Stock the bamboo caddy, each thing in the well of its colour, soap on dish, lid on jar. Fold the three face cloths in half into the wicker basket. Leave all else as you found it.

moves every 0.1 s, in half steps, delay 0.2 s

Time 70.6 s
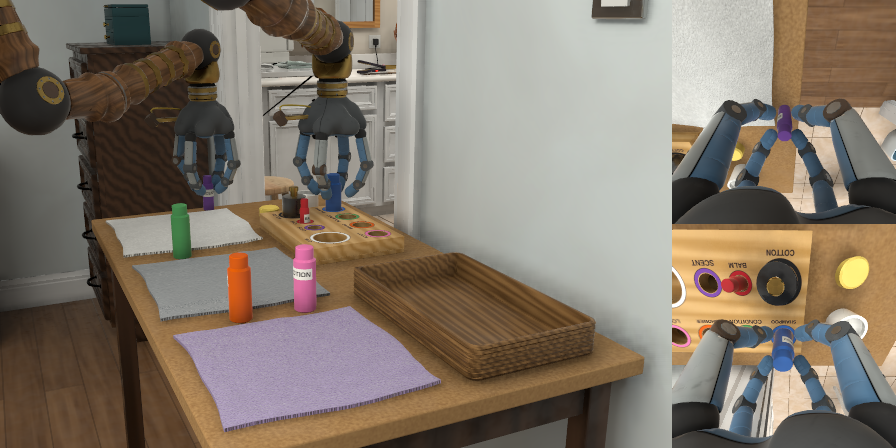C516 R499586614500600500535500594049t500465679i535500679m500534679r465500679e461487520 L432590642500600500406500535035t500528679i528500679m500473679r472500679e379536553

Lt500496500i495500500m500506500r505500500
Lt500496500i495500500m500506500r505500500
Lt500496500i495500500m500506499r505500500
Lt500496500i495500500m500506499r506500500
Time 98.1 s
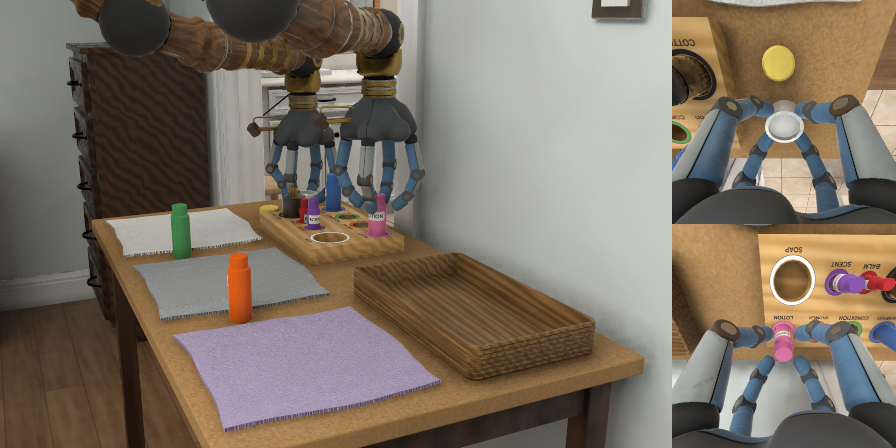C516 R519579571500600500535500594050t500465679i535500679m500535679r465500679e476496476 L484594637500600500406500535050t500535678i534501678m500465679r464501678e420504556

R487440487 L497474501e512486500
R479444474e513486473 L497466501
R471460457 L498460499
R464478443t500498500i502500500m500502500r498500500 L498456499
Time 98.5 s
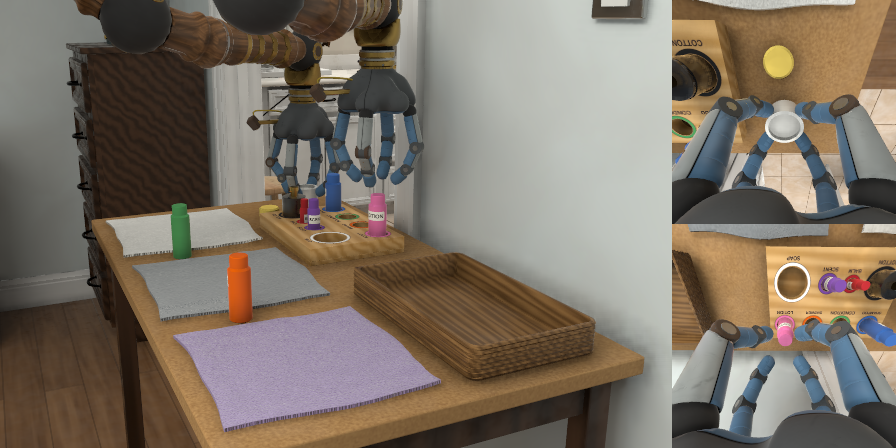C516 R517566568501600500535500594050t500465679i535500679m500535679r465500679e479493470 L484589637500600500406500535050t500535678i534501678m500465679r464501678e422502554

R455492437 L497450498
R453498436 L497444501
R456500435 L498440499
R453502436e481518442 L498438496e518474495
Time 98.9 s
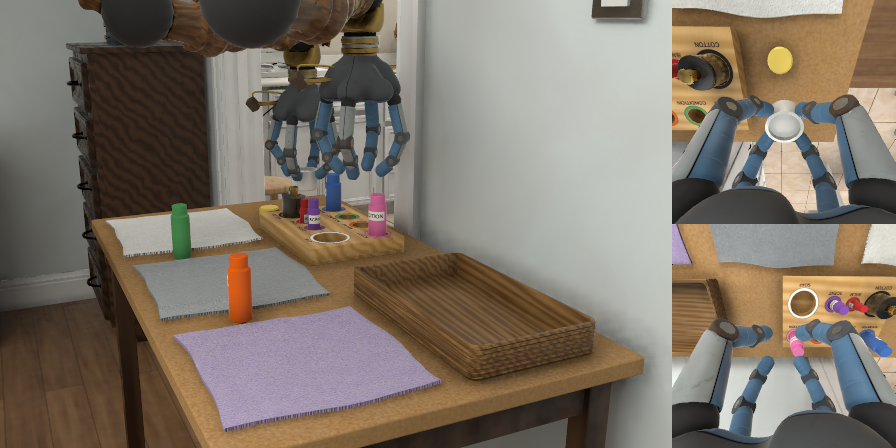C516 R509563555501600501535499594054t500464679i536500679m500537679r464500679e475499455 L484578637500600500406500535050t500535678i534501678m500465679r464501678e423500552

R453500436 L500440488e516474487
R453500436 L502444475e512478482
R456502435 L507458457e503486473
R456500435 L509472446e498490467
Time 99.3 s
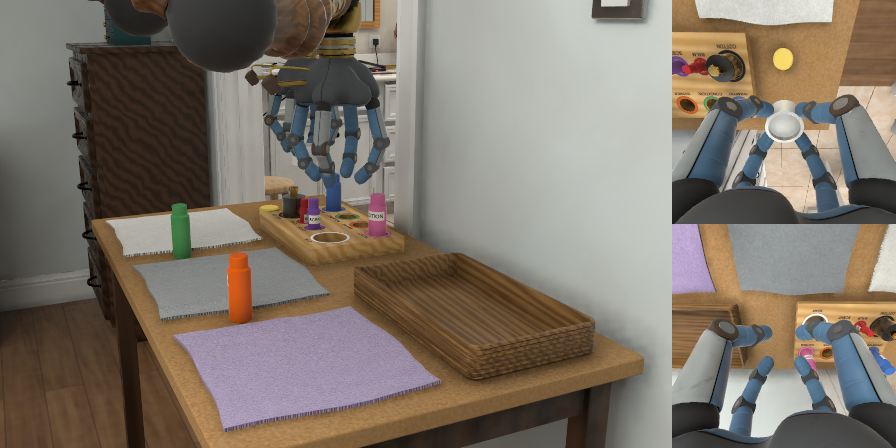C516 R499563541501600501535499594054t500463679i537500679m500537679r463500679e470504440 L484566634500600500406500535050t500535678i534501678m500465679r464501678e425496547

R453500436 L509488439m499518493r518497493e493496464
R455500437e481496442 L508496436e491498463
R455500437e492478435 L509498439e490498465
R455500437e484484437 L509498439e489498466
